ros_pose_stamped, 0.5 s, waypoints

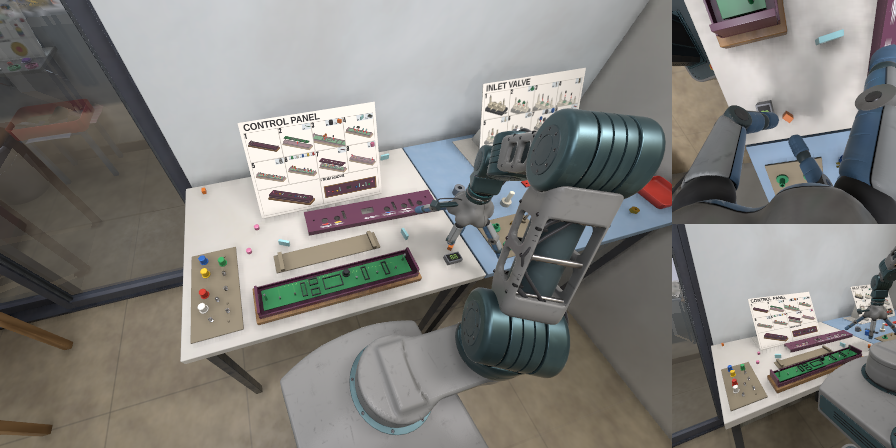R 323 -365 82, 0 0 -100, 46 -89 0, 27, tips 0 -23 157, 124 0 138, 0 23 157, -124 0 138. Base. Head -23 52. Camera 9 134 759, 56 -24 -79, -39 -92 0
pose: {position: {x: 0.3227, y: -0.3649, z: 0.0820}, orientation: {x: -0.972, y: -0.235, z: 0.001, w: 0.002}}
gripper: {position: 0.0268}
thumb: {thumb_x: 0.0000, thumb_y: -0.0231, thumb_z: 0.1574}
index: {index_x: 0.1243, index_y: 0.0000, index_z: 0.1378}
middle: {middle_x: 0.0000, middle_y: 0.0227, middle_z: 0.1574}
ring: {ring_x: -0.1242, ring_y: 0.0000, ring_z: 0.1378}
base: {forward: 0.0000, left: 0.0000, turn_left: 0.000}
head: {pan: -0.397, tilt: 0.915}

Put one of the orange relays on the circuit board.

pose: {position: {x: 0.3204, y: -0.3858, z: 0.0660}, orientation: {x: -0.974, y: -0.226, z: 0.001, w: 0.002}}
gripper: {position: 0.0272}
thumb: {thumb_x: 0.0000, thumb_y: -0.0238, thumb_z: 0.1574}
index: {index_x: 0.1244, index_y: 0.0000, index_z: 0.1377}
middle: {middle_x: 0.0000, middle_y: 0.0236, middle_z: 0.1576}
ring: {ring_x: -0.1243, ring_y: 0.0000, ring_z: 0.1377}
head: {pan: -0.395, tilt: 0.915}
